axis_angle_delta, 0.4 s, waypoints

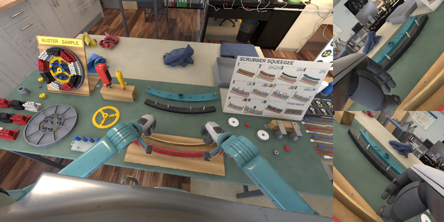R 380 -123 84, 10 12 -99, 97 21 13, 14, tips 15 32 125, 21 61 125, 4 61 125. L 382 122 82, 13 -6 -99, -97 22 -14, 15, tips 15 -31 125, 21 -61 125, 5 -61 126. Base. Camera 100 10 651, 57 8 -82, 14 -99 0

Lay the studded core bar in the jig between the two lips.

right position: 5.2 -1.4 1.9; rotation: 0.96 0.28 0.07 29.0; gripper: 1.4; thumb: 0.0 0.0 0.0; index: 0.0 0.0 0.0; middle: -0.1 0.0 0.0
left position: 7.6 1.1 1.7; rotation: -0.95 0.30 -0.04 25.3; gripper: 1.3; thumb: 0.0 -0.1 -0.1; index: 0.0 -0.1 0.0; middle: 0.0 0.0 0.0
base: 0.0 0.0 0.0
